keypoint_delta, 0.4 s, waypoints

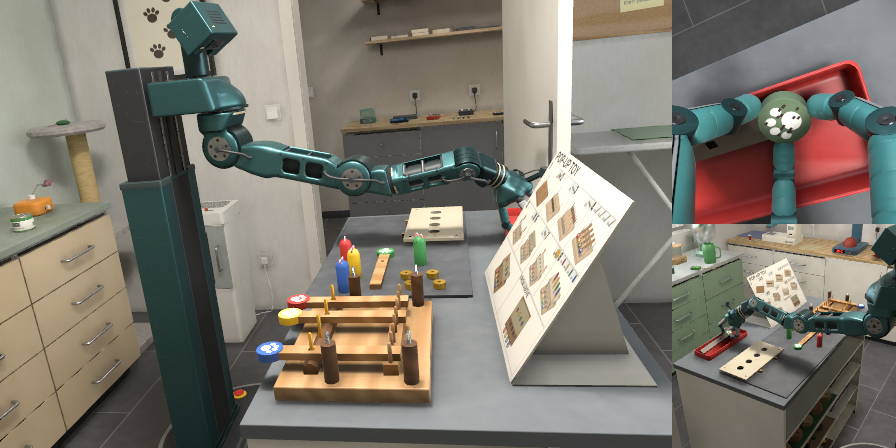R 441 433 1271, 46 88 -15, -80 33 -50, 39, tips 0 -29 152, 25 15 152, -22 13 151. Base. Camera 466, -3 28 96, 100 10 0

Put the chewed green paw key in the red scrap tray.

R500483500503498502497502497t500500499i500500500m498501500 B500500500
